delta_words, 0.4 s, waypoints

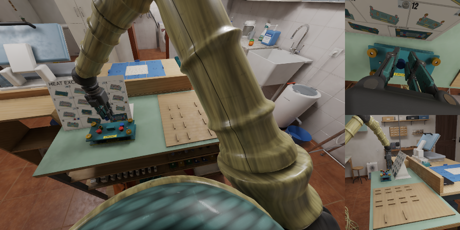R -375 468 464, 1 100 -1, 100 -1 2, 23. Base. Head -19 46. Camera 596, 0 71 70, 100 0 0

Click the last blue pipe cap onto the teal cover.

R left 37 down 18 near 15 cw 7 close 10 B500500500
